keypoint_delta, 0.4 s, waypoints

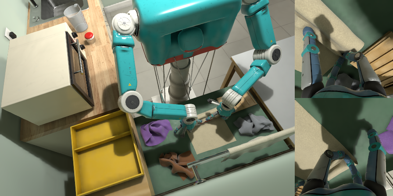R 95 1004 324, 2 100 1, -34 0 94, 0, tips 0 -6 121, 75 0 122, 0 7 120, -84 0 118. L 296 1004 388, 0 100 0, -27 0 96, 0, tips 0 7 122, 87 0 116, 0 -5 121, -76 0 122. Base. Camera 1773, -12 88 46, 99 14 0

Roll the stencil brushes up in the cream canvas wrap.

R501501500497500500497500500t500508495i500500500m500487492r500500499 L499502500502500505504500497t500489493i498500501m500515490r499500499 B500500500
